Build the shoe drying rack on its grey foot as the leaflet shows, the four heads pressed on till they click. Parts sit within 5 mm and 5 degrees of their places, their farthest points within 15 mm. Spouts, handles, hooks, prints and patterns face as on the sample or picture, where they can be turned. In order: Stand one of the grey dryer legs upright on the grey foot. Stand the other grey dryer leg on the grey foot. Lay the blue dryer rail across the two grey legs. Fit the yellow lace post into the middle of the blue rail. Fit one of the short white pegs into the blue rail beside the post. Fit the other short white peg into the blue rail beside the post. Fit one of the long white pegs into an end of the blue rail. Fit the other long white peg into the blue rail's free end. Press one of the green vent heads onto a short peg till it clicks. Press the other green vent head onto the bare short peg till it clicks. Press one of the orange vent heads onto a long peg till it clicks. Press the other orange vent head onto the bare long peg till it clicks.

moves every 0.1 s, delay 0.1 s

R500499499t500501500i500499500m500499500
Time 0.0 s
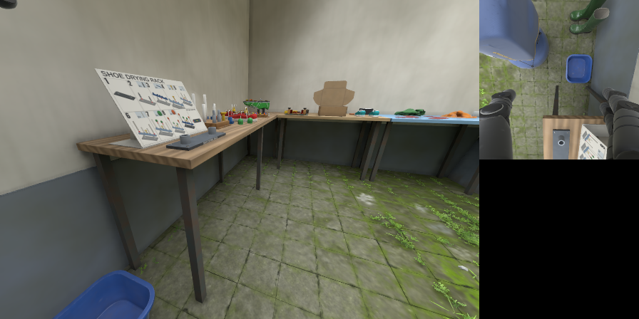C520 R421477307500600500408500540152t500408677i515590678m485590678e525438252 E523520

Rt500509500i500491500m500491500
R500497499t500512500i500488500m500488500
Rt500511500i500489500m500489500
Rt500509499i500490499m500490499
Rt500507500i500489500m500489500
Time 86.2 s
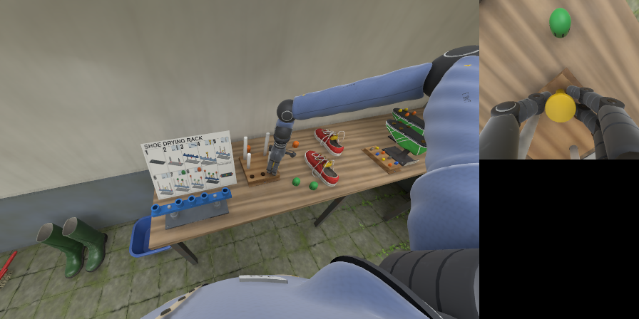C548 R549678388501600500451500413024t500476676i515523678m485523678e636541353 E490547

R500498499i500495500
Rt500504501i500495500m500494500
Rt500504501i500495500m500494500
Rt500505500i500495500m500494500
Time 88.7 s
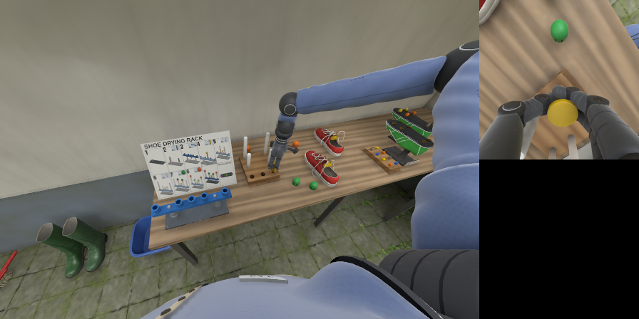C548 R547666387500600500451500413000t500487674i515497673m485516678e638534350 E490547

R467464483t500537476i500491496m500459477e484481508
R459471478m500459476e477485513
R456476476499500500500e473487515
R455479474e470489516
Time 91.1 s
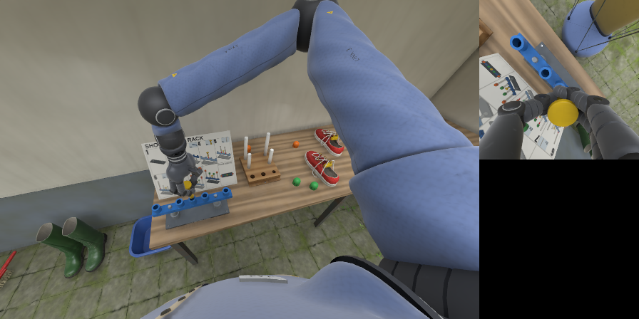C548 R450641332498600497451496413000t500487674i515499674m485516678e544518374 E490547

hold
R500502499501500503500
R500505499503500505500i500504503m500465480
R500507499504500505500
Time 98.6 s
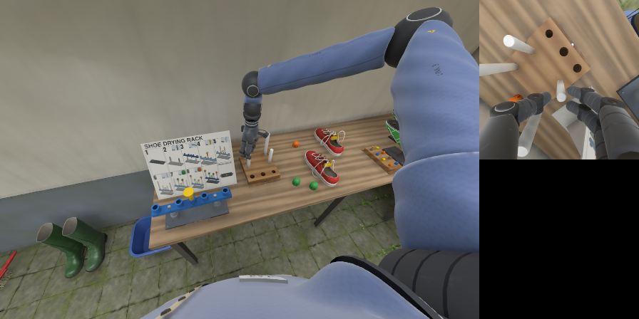C548 R513656396500600499451500413025t500476676i515523678m485523678e607528367 E490547

R499505499t500504501i500494500m500494500
R499501499t500504501i500495500m500494500
Rt500505500i500494500m500494500
Rt500506500i500494500m500494500
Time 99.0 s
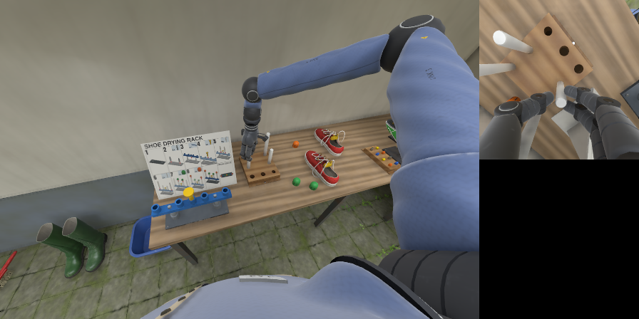C548 R513659396500600500451500413013t500481677i515516678m485516678e607529367 E490547

Rt500501500i500494500m500494500
Rt500509496i500494497m500493497
Rt500525487i500482491m500481491
Rt500540475i500471483m500471483
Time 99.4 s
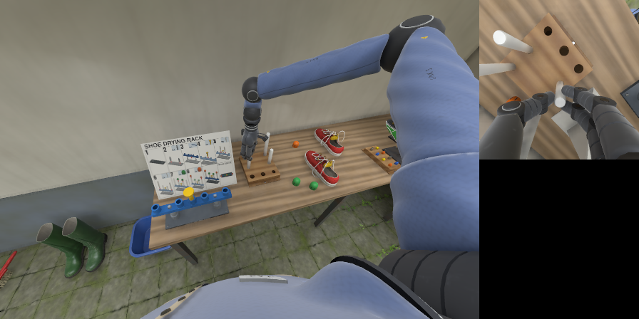C548 R513659396500600500451500413008t500482677i515513678m485512679e607529367 E490547

Rt500541473i500469482m500469482
Rt500540474i500468482m500469482
R499497499m500470483
R499488499t500539475
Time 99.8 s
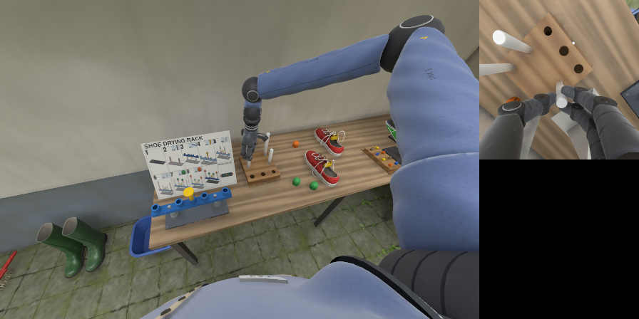C548 R513659396500600500451500413003t500486675i515513677m485510677e607529367 E490547

R499477499
R497465497e504480494
R494457494
R487453488
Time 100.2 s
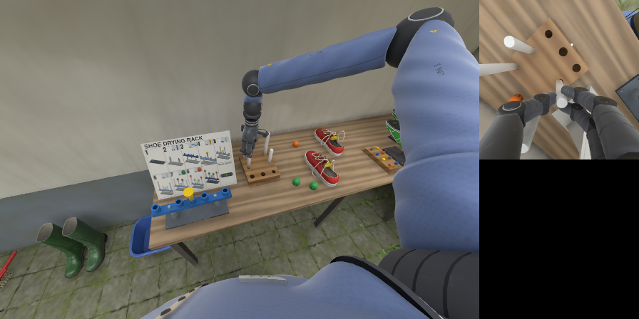C548 R512648396500600500451500413003t500486675i515513677m485510677e608521365 E490547

R480454483
R475456478499500500500e484465495
R471459475e479456493
R469460474e478464495
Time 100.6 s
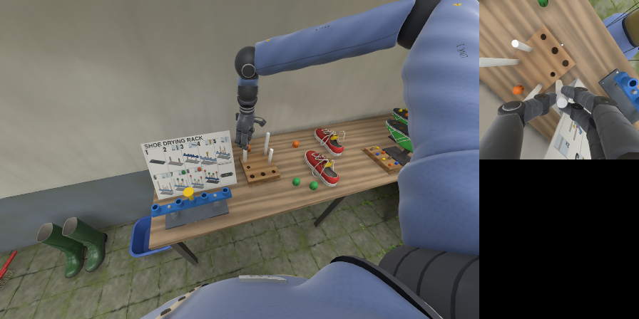C548 R504629388500600500451500413003t500486675i515513677m485510677e602506362 E490547

R469463473e480476497
R469465472e481481498
R468466471e476472494
R466467470499500501500e472463489
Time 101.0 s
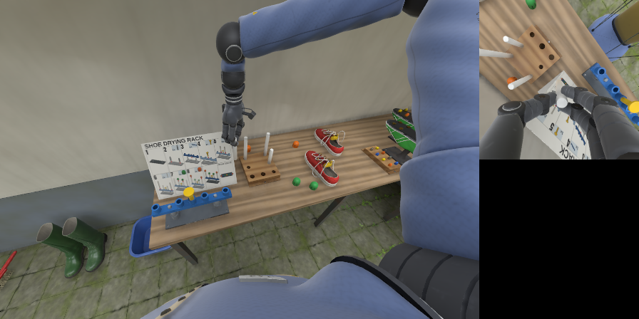C548 R491614377500600500451500413003t500486675i515513677m485510677e592494360 E490547

R465469469e473470491
R464471468e474481496
R464473468498500500500e473486498
R463476468e471487498
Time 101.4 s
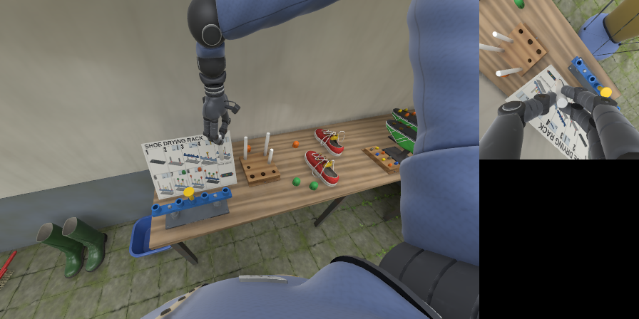C548 R477602365499600499451499413003t500486675i515513677m485510677e579482358 E490547

R462478467e470489498
R461482465499500501500e468491498
R460486464e467493499
R459492464e463496500
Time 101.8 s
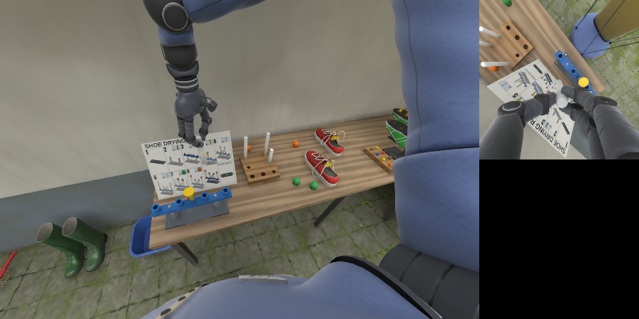C548 R460593351499600498451498413003t500486675i515513677m485510677e564477356 E490547

R459500464e461501502
R462512466499500501500i500467481e460509505
R465523469e461516509
R472535476499500501500e464523512
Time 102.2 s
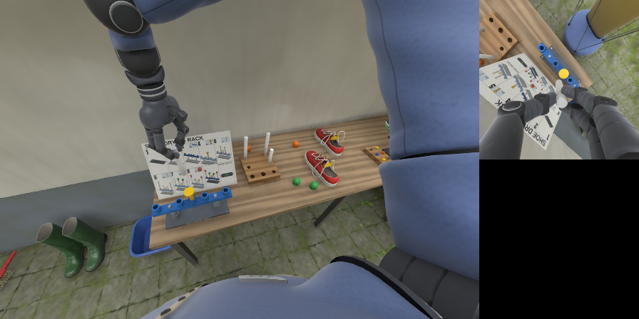C548 R444595336499600498451497413003t500486675i515513677m485510677e546479357 E490547

R479542482e470528513
R487544488e477530514
R493541492e484528513
R496531495e490522510
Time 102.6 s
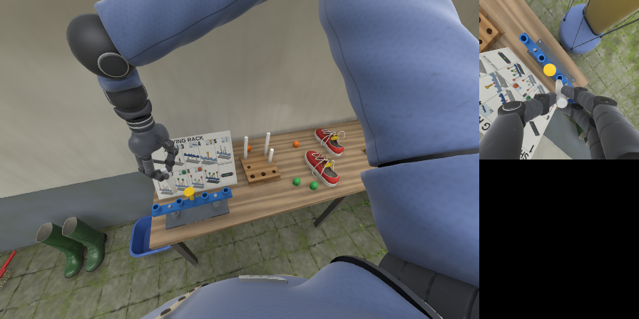C548 R437614330499600497451497413003t500486675i515513677m485510677e534490362 E490547

R498522497
R499510498
hold
R499499499
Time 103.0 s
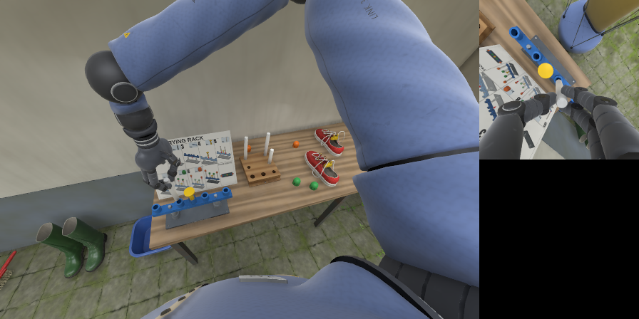C548 R436622329498600497451496413003t500486675i515513677m485510677e532494364 E490547

hold
R499500499
R500506500499500499500
R500511500
R499511500500500499500
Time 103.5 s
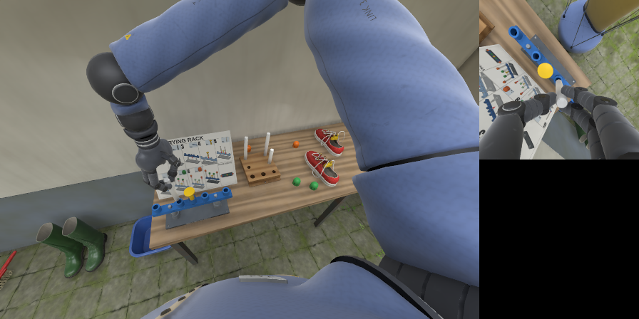C548 R436624329499600496451496413003t500486675i515513677m485510677e532496365 E490547

R499509499
R499509499
R499509499
R499505499
